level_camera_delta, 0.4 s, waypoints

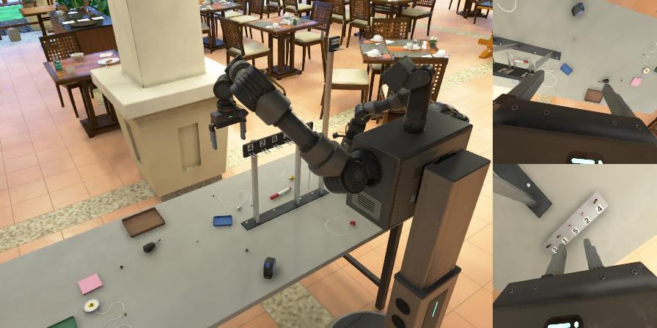R 456 1070 1714, -25 97 -1, -4 0 100, 34. L -92 671 1248, 0 100 0, -84 0 -54, 110. Base. Camera 1194, -2 53 85, 100 4 0

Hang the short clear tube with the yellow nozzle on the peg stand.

R500500500500500500500 L499500499500500500500 B591509617
